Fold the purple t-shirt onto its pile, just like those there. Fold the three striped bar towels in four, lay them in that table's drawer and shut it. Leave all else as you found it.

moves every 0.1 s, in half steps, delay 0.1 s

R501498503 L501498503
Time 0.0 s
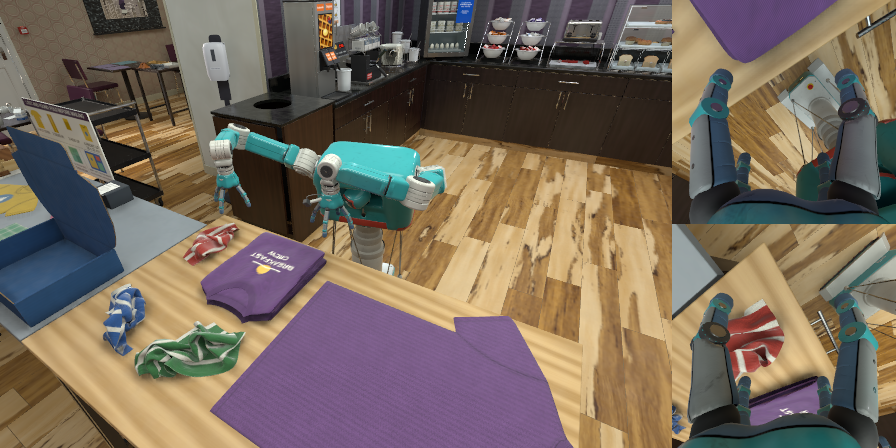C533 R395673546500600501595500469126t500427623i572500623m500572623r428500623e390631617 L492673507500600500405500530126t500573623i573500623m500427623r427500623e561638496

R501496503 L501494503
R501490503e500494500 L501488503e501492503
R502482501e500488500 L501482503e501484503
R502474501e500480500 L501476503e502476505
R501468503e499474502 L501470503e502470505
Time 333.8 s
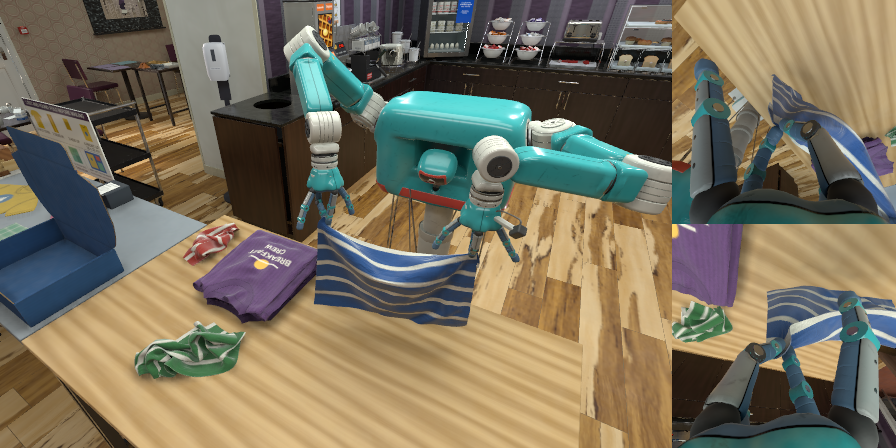C533 R491618428500598481560485421000t500493625i575500622m500505627r425500622e480535503 L572620396501600500465501406000t500502623i585500618m500489623r424500622e642580395

L511488498
L504494500500502500500
hold
hold
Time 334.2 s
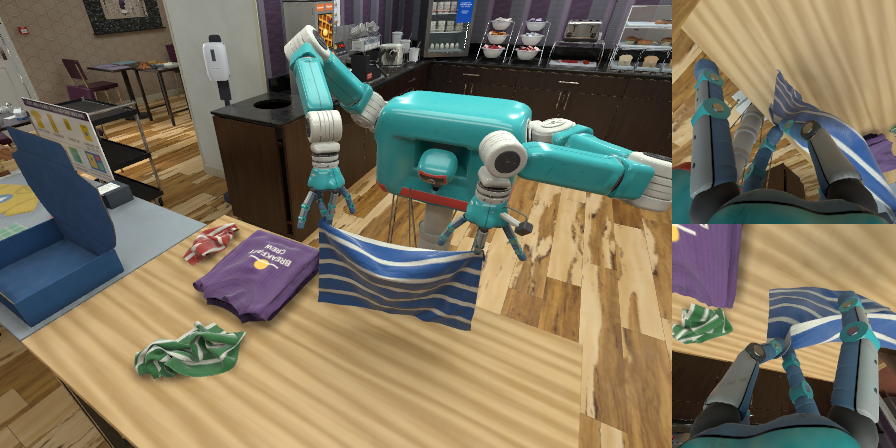C533 R492618428501598482559485421000t500493625i575500622m500505627r425500622e480535503 L573618395500600500463501407000t500502623i585500618m500489623r424500622e643580395

hold
hold
hold
hold
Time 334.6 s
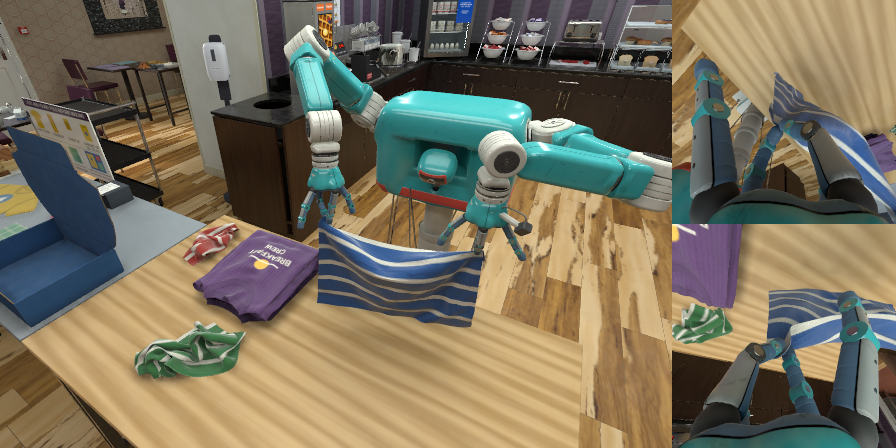C533 R492618428501598482559485421000t500493625i575500622m500505627r425500622e480535503 L573618395500600500463501407000t500502623i585500618m500489623r424500622e643580395

hold
hold
hold
hold
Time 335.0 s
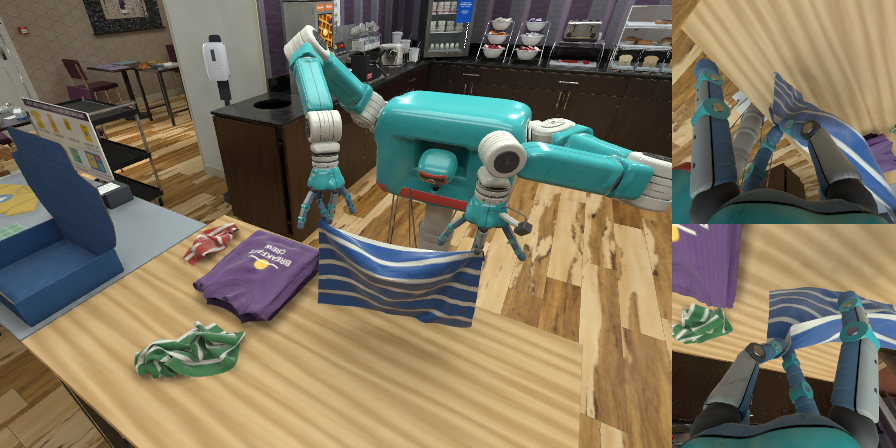C533 R492618428501598482559485421000t500493625i575500622m500505627r425500622e480535503 L573618395500600500463501407000t500502623i585500618m500489623r424500622e643580395

hold
hold
hold
hold
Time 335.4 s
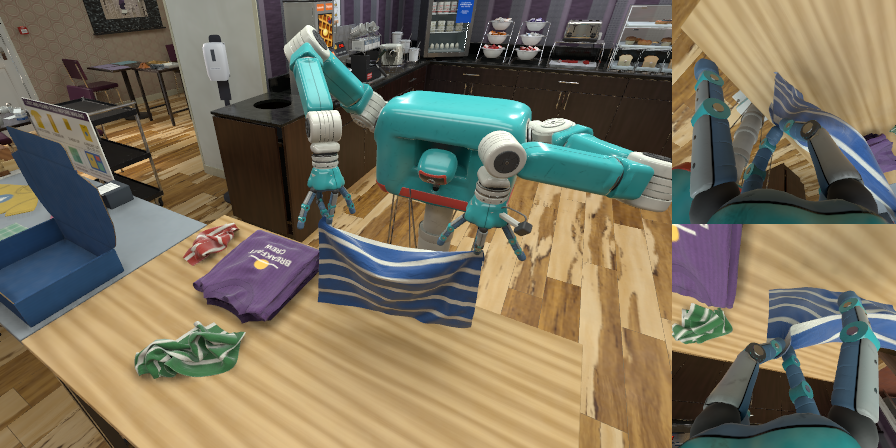C533 R492618428501598482559485421000t500493625i575500622m500505627r425500622e480535503 L573619395500600500463501407000t500502623i585500618m500489623r424500622e643580395

hold
hold
hold
R508498509 L509500507
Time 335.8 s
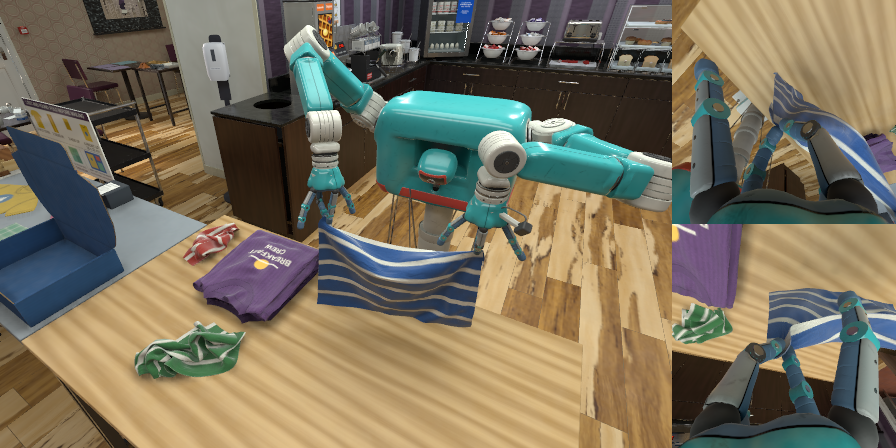C533 R492618428501598482559485421000t500493625i575500622m500505627r425500622e480535503 L573619395500600500463501407000t500502623i585500618m500489623r424500622e643580395

R515500517 L517502509498502501500
R518502522 L523504512
R521504527 L529504513500504500500
R522504529499500498500 L529506513500504500500
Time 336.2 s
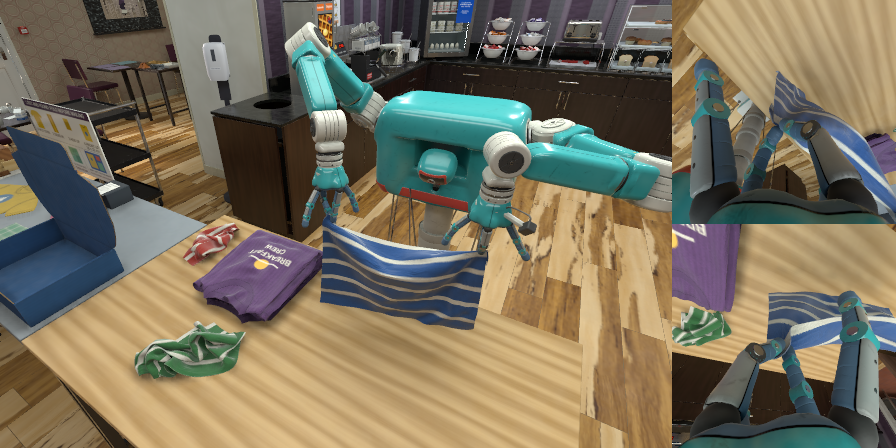C533 R495619433501598482559485421000t500493625i575500622m500505627r425500622e481533505 L577620397500600500461500408000t500502623i585500618m500489623r424500622e648580396

R523502528 L527508514500504500500
R523504528 L526508517500504500500
R523504528 L528506516500504500500
R522504529 L526506517
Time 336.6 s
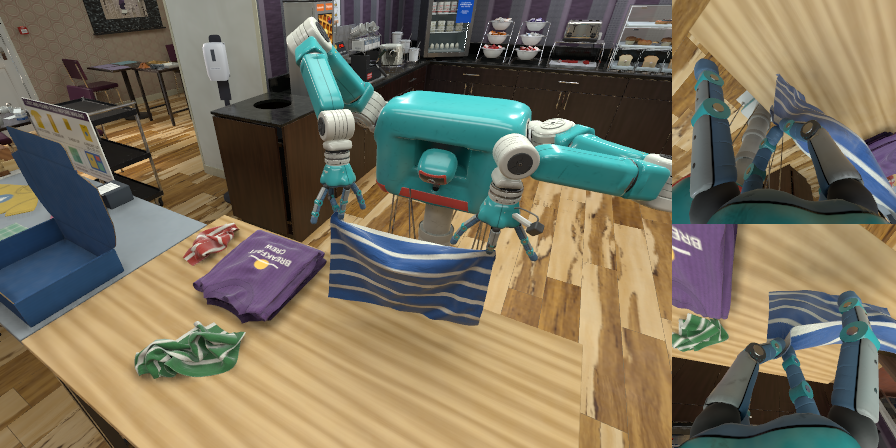C533 R500620438502598481559484421000t500493625i575500622m500505627r425500622e482530508 L583622400500600500459500409000t500502623i585500618m500489623r424500622e654581396

R523504531 L526506517500504500500
R523504531 L525508518
R522504529 L523508519500502500500
R522504529 L523508519
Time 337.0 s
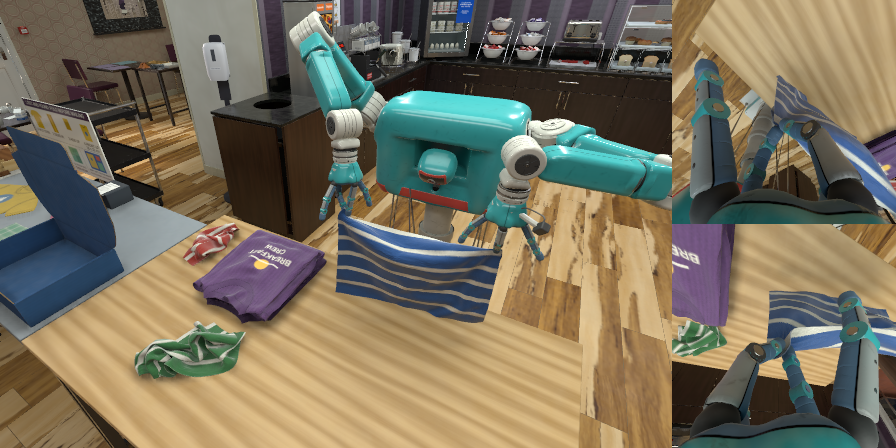C533 R505622444502598481559484421000t500493625i575500622m500505627r425500622e484527510 L588624404500600500457500410000t500502623i585500618m500489623r424500622e659582397

R522506529 L522508517
R523504528 L523508519
R523504528 L523508519
R522504529 L521508520
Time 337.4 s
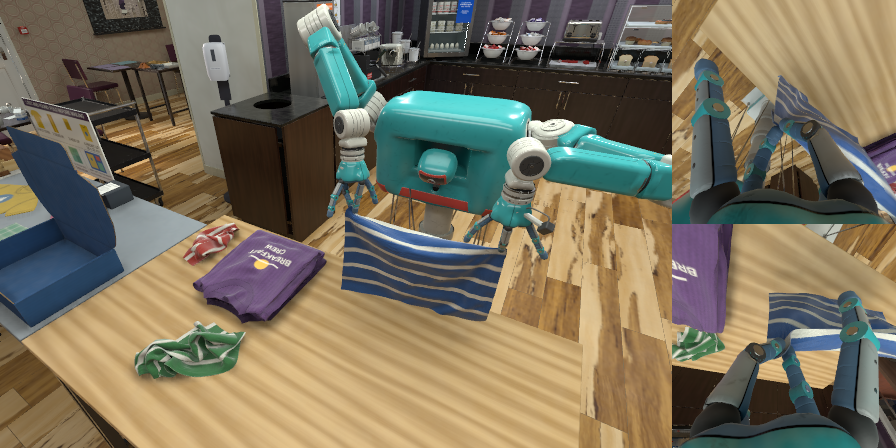C533 R510623450502598482559484421000t500493625i575500622m500505627r425500622e491523511 L593627408500600500457500410000t500502623i585500618m500489623r424500622e664582398

R522504529 L521508520
R522506529 L521508520
R522506529 L519508521
R520504526 L518506519
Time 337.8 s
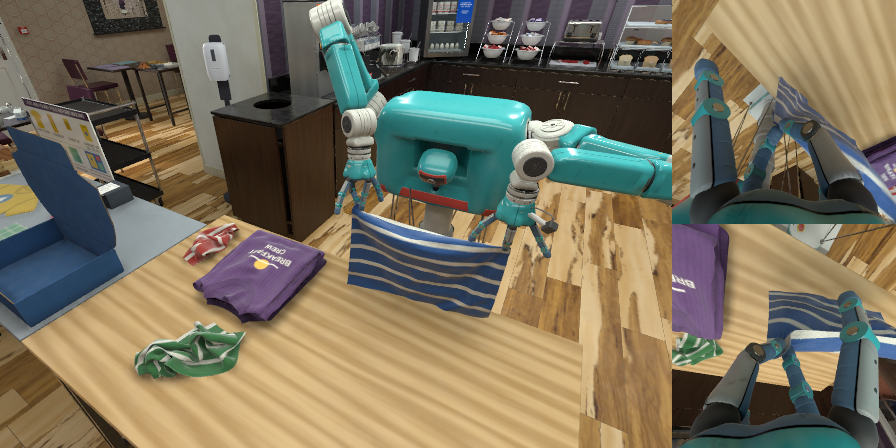C533 R514625456502598481559484421000t500493625i575500622m500505627r425500622e498518512 L597629412500600500457500410000t500502623i585500618m500489623r424500622e668583399

R518502522502498499500 L515506517
R514502520 L511504514
R509502516500500500500 L509502511
hold
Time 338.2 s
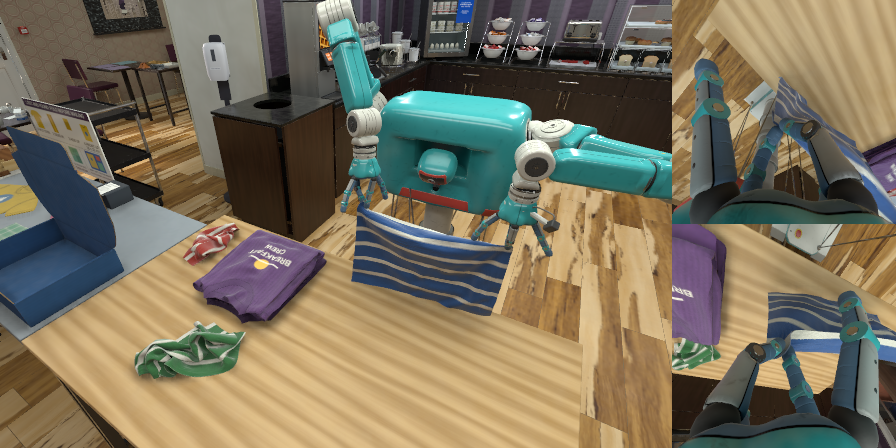C533 R517626460502598482559484421000t500493625i575500622m500505627r425500622e502517513 L600631415500600500457500410000t500502623i585500618m500489623r424500622e670583400

hold
hold
hold
hold
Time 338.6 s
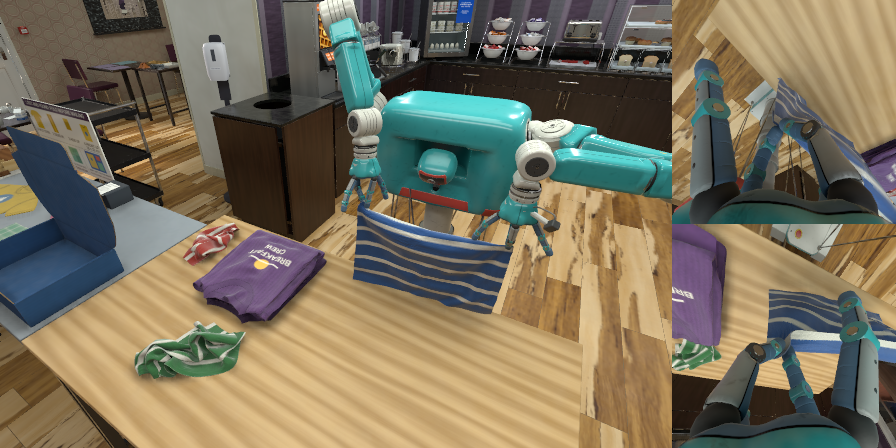C533 R517626461502598482559484421000t500493625i575500622m500505627r425500622e502517513 L600631415500600500457500410000t500502623i585500618m500489623r424500622e670583400

L501498502
L501500502
hold
hold
